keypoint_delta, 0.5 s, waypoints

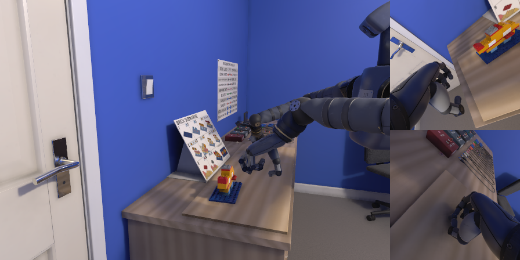R 356 424 1609, 0 100 0, 32 0 95, 3, tips 18 33 106, 18 58 108, 6 43 72, -10 40 63, -21 39 57. L 186 280 755, 0 100 0, 95 0 -32, 29, tips 16 -16 107, 16 -77 108, 6 -44 74, -9 -40 66, -21 -39 60. Base. Camera 440, 0 18 98, 100 1 0

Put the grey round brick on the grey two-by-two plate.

R485462459501500505497500496t500505498i501491496m500500495r500500495l500500496 L500500500504500499496500502t500500500i500500500m500500500l500500499 B500500500
